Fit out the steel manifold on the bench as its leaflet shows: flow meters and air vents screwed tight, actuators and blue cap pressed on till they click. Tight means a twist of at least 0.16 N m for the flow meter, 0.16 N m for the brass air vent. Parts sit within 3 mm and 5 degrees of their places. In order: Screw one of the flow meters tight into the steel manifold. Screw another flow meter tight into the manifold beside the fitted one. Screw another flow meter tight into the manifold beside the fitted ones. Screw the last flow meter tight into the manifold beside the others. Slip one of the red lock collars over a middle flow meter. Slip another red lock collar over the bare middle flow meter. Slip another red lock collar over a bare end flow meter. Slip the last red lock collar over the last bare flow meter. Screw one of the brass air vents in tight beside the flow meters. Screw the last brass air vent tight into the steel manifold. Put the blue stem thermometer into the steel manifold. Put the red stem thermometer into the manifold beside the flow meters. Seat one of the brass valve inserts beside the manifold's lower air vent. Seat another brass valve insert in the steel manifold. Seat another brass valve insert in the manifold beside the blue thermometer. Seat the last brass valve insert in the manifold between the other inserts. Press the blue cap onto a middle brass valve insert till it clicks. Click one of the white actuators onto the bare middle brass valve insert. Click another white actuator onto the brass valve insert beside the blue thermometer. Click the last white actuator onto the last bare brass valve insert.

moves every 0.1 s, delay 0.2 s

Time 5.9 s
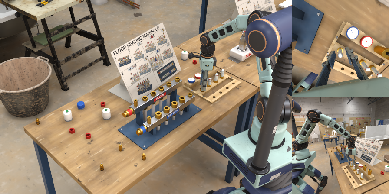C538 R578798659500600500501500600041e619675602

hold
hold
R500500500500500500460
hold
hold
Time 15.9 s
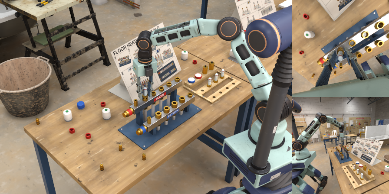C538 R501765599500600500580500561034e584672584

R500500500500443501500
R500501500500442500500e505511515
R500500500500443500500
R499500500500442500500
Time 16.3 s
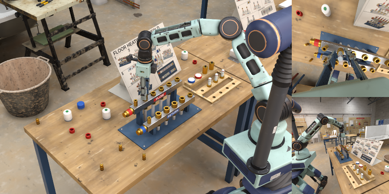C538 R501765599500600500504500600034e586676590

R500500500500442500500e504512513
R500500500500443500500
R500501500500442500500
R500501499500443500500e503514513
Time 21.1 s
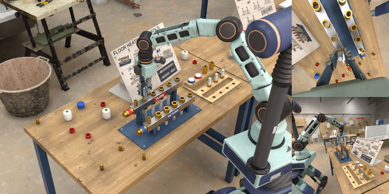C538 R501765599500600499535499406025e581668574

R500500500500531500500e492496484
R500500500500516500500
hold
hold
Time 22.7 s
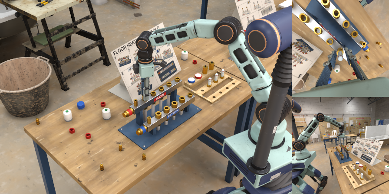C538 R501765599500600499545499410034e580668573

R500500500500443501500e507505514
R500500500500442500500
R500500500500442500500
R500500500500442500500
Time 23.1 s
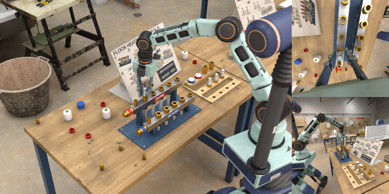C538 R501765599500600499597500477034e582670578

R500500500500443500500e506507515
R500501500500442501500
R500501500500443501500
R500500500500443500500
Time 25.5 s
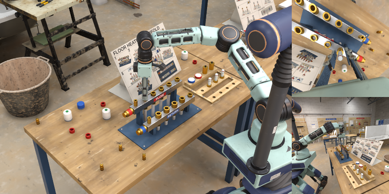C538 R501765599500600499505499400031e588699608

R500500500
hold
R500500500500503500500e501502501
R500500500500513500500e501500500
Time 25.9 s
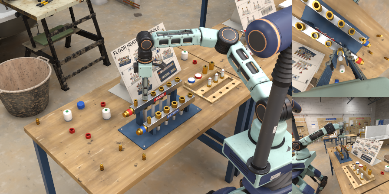C538 R501765599501600499506499400025e588699608

R500500500500526500500
R500500500500542500500e502492497
R500500500500553500500
R500500500500556500500
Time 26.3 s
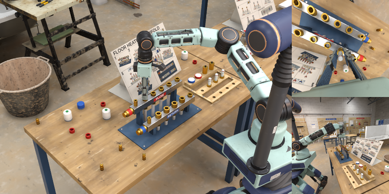C538 R501765599500600499477499403025e588698608

R500500500500558499500e500488493
R500500500500559499500
R500500500500557499500
R500500500500557499500e499488492
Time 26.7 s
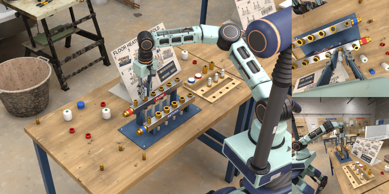C538 R501765599500600499411500454025e589692604

R500500500500557499500
R500500500500557499500
R500500500500558499500e498488490
R500500500499558499500
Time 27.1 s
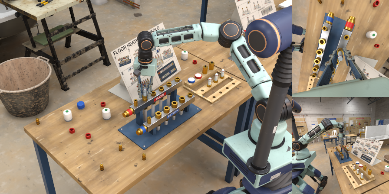C538 R501766599500600500408500538025e588686600

R500500500499558499500
R500500500500558499500e497488487
R500500500500558499500
R500500500499558500500
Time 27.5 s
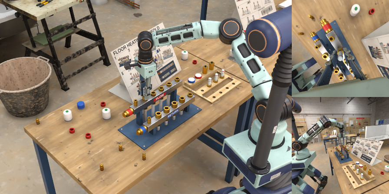C538 R501766599500600500471500596025e587680595

R500500500499557500500e497490488
R500500500499557499500
R500500500499559499500
R500500499500558500500e497491488
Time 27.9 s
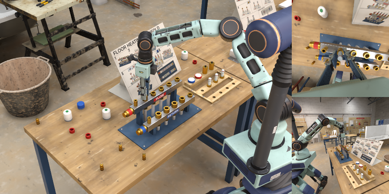C538 R501766599500600499555500584025e586676589

R500500499500557500500
R500500499500557500500
R500500499500558499500
R500500499500558499500e495494487
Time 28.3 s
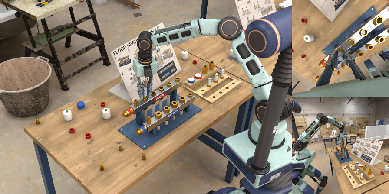C538 R501766599500600499599500511025e584672583

R500500499500558499500
R500500500500558500500
R500500500500557500500
R500500500500558499500e495497489
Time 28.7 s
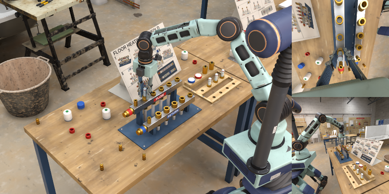C538 R501766599500600500572500431025e582669577

R500500500500557499500
R500500500500546500500e494496486
R500500500501532500500e493494480
R500500500500517500500
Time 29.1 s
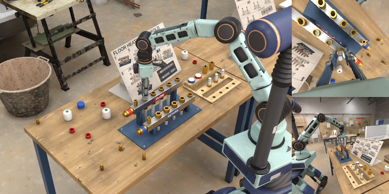C538 R501766599501600499498499400026e579667572

hold
R501500500500502500500
hold
R500500500500501500510
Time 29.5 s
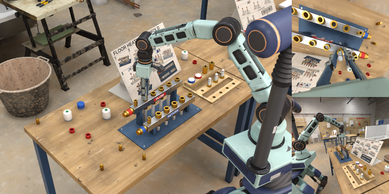C538 R501766599500600500477500403025e578667569

R500500500500501500509
hold
hold
hold
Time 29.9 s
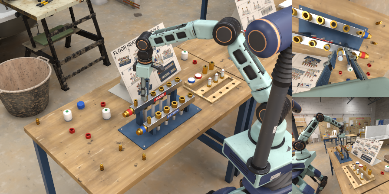C538 R501766599500600499476500403034e578667569

hold
R500492500500498500500e499498493
R500482500500494500500e500495489
R500470499501485500500
R502463501500476499507
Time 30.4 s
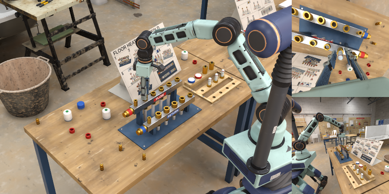C538 R501762599500600499480499402034e578666566

R507465505500473499500
R513474511500473500500
R525485521500468500500
R538495531500462500500
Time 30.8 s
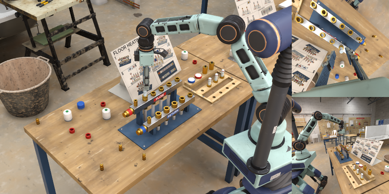C538 R504748601500600500518500402041e583662566

R544504535500458500500
R545509535500457499500
R544513535500457499500
R544516536500456499500
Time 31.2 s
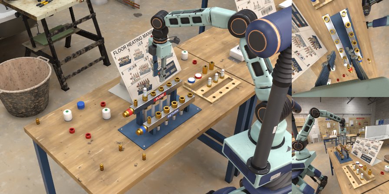C538 R522748616500600500571500430041e594658571

R544517535500456500500
R544518535500455500500e525503519
R543519535500456499500
R544520535500456499500
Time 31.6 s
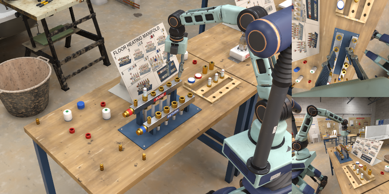C538 R541756631500600500599500489041e605658578

R542521534500456500500
R543522533500457500500
R542523533501457500500
R542524534501456500500
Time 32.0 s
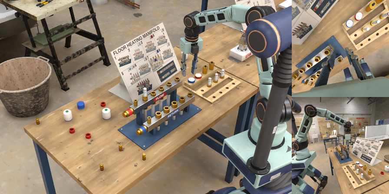C538 R560765646500600499585500553041e615662587

R542525534501455499500e528519526
R541526533500457499500e528521525
R537525529500461500500e525521522
R532523524501467500500
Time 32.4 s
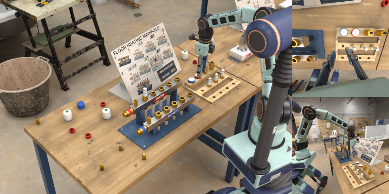C538 R578776661500600499534501594041e626670598

R521519517501479500500
R513514510501490499500
R505507505
hold
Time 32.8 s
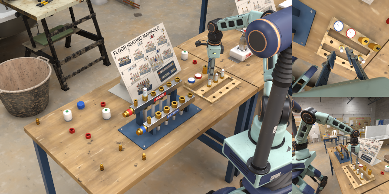C538 R588785669500600499501501600041e633677604

R500500500
hold
R500502500
R499509499500500501500
R499517498
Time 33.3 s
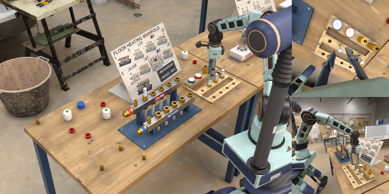C538 R589785669501600500500500600041e633677604

R500526499500501500500
R499531500
R499526500
R500517500
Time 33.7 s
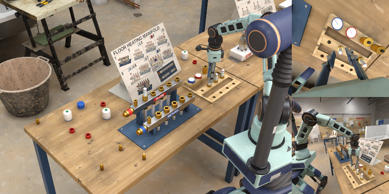C538 R589794669500600500501500600041e632681607

R500507499
R500502500
hold
R500500500500500500460
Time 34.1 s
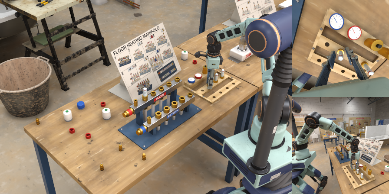C538 R588800668500600500501500600041e632683609

R500500500
hold
hold
hold
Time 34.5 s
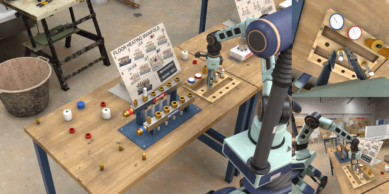C538 R588800669500600500501500600026e632683609

hold
hold
hold
R500492500
R500481500500498500500
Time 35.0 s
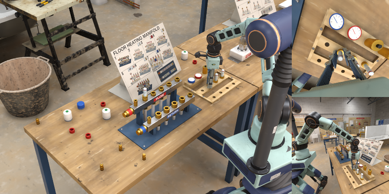C538 R588800669500600500501500600025e632683609

R497466497500492500500
R492456493499484500500
R483451487499469500500e506483485
R475453481500456500500e506486487
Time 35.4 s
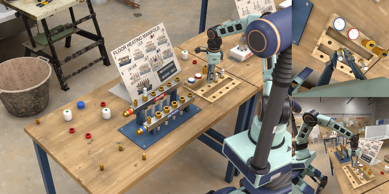C538 R587787667500600500489500599025e633677604

R469458476500449500500
R463464472499446500500
R459471469499446500500
R458476467500447500500
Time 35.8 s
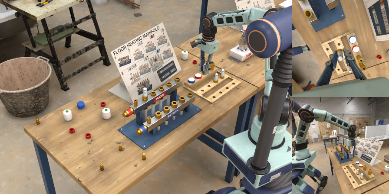C538 R574768657500600500425500566025e633671599

R456480466500446500500
R454484465500446500500e488506507
R454488465500446500500
R454490465500446500500
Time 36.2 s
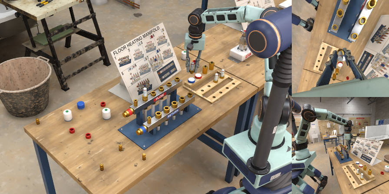C538 R555759643500600500400500491025e629671599

R454493465499447500500
R453496465499447501500
R455499466500449501500
R457500467500452501500e471524513
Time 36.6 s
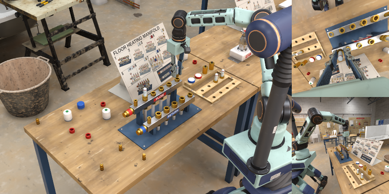C538 R534756627501600499439500421025e618676603

R464502471500463500500e474539522
R471505477500476500500e476551526
R475505481500483501500e473563525
R479507485500488501500e473557517
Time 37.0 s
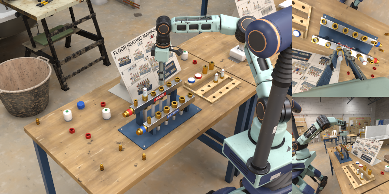C538 R517757613500600500495500400025e605692611

R485510489500495500500e480532506
R492507493
R497503497500500500500
hold
